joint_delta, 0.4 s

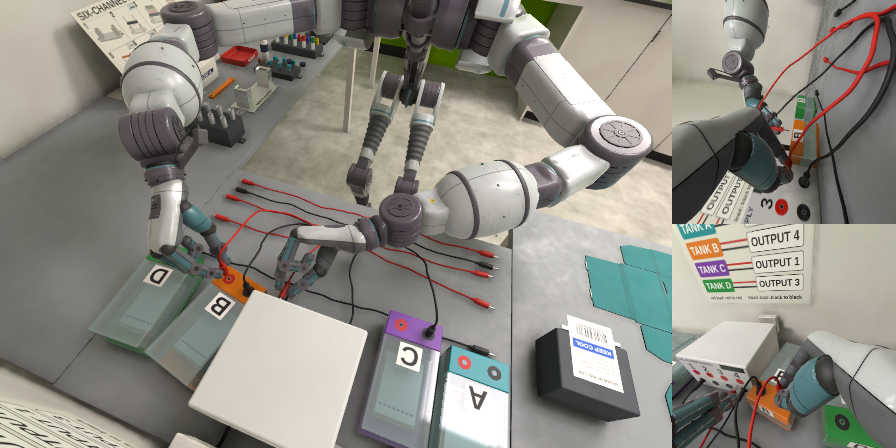R joints 123 47 -87 79 94 -43 42, 954 -186 116, -2 58 -82, 100 -1 -3, 0, tips 22 44 153, 24 71 155, 9 56 79. L joints 118 35 -96 93 -9 -9 45, 928 -58 76, 81 -25 -53, 1 91 -42, 0, tips 21 -45 153, 24 -72 154, 9 -56 78. Torso joints 293. Base. Camera 1173 101 632, -60 -17 -78, -33 94 4

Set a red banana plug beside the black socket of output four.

R498499500501497502502500t502508498i501492498m500500500 L499498501497500498500500t502492498i501507498m500500500 B500500500
